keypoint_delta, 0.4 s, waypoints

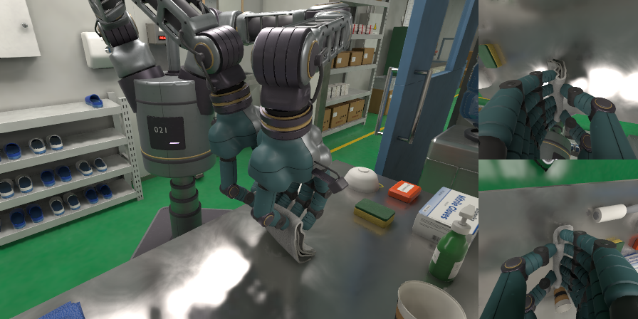R 50 364 584, 26 96 6, 78 -25 57, 10, tips 0 -18 230, 37 16 233, 0 20 235, -37 17 233. L 111 363 498, 13 96 25, -79 26 -56, 11, tips 0 18 230, 37 -17 233, 0 -21 234, -37 -16 233. Camera 493, 0 42 91, 100 -1 0

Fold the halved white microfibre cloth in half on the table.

R423552443536490525519489512t500504499i500500500m500495499r500498500 L422552446538490521519491508t500497499i500501500m500505499r500502500
